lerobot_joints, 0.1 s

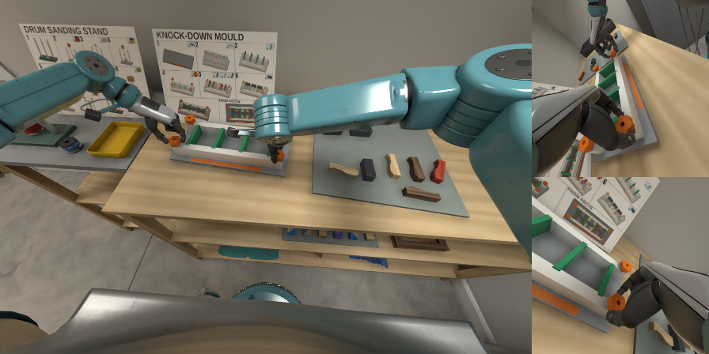R joints 105 8 -105 99 57 -87 111, 522 -3 898, 0 0 -100, 96 -27 0, 22, tips 13 21 124, 14 70 125, 7 45 63. L joints 90 54 -84 69 120 -73 -72, 555 324 898, -1 2 -100, -16 99 2, 22, tips 15 -21 124, 15 -71 125, 7 -45 63. Torso joints 248. Base. Camera 163 6 1291, 57 4 -82, 7 -100 0
{"right_j1.pos": 105.2, "right_j2.pos": 8.5, "right_j3.pos": -105.4, "right_j4.pos": 98.5, "right_j5.pos": 57.4, "right_j6.pos": -86.5, "right_j7.pos": 110.8, "right_grip.pos": 22, "right_thumb_x.pos": 13.3, "right_thumb_y.pos": 21.1, "right_thumb_z.pos": 124.3, "right_index_x.pos": 14.3, "right_index_y.pos": 70.4, "right_index_z.pos": 125.5, "right_middle_x.pos": 6.6, "right_middle_y.pos": 44.9, "right_middle_z.pos": 62.8, "left_j1.pos": 90.5, "left_j2.pos": 54.4, "left_j3.pos": -84.0, "left_j4.pos": 69.4, "left_j5.pos": 119.5, "left_j6.pos": -73.3, "left_j7.pos": -72.1, "left_grip.pos": 23, "left_thumb_x.pos": 14.7, "left_thumb_y.pos": -21.3, "left_thumb_z.pos": 124.3, "left_index_x.pos": 14.8, "left_index_y.pos": -71.2, "left_index_z.pos": 125.3, "left_middle_x.pos": 6.6, "left_middle_y.pos": -44.7, "left_middle_z.pos": 62.7, "t1.pos": 248.2, "forward.pos": 0.0, "left.pos": 0.0, "turn_left.pos": 0.0}

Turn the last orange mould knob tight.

{"right_j1.pos": 106.8, "right_j2.pos": 17.2, "right_j3.pos": -107.2, "right_j4.pos": 105.0, "right_j5.pos": 53.4, "right_j6.pos": -68.3, "right_j7.pos": 88.5, "right_grip.pos": 26, "right_thumb_x.pos": 13.3, "right_thumb_y.pos": 19.2, "right_thumb_z.pos": 124.3, "right_index_x.pos": 14.4, "right_index_y.pos": 72.4, "right_index_z.pos": 125.4, "right_middle_x.pos": 6.6, "right_middle_y.pos": 44.6, "right_middle_z.pos": 63.4, "left_j1.pos": 92.4, "left_j2.pos": 63.5, "left_j3.pos": -88.6, "left_j4.pos": 86.2, "left_j5.pos": 109.3, "left_j6.pos": -54.3, "left_j7.pos": -40.1, "left_grip.pos": 26, "left_thumb_x.pos": 14.5, "left_thumb_y.pos": -19.0, "left_thumb_z.pos": 124.3, "left_index_x.pos": 14.3, "left_index_y.pos": -73.2, "left_index_z.pos": 125.3, "left_middle_x.pos": 6.6, "left_middle_y.pos": -44.3, "left_middle_z.pos": 63.1, "t1.pos": 247.5, "forward.pos": 0.0, "left.pos": 0.0, "turn_left.pos": 0.0}
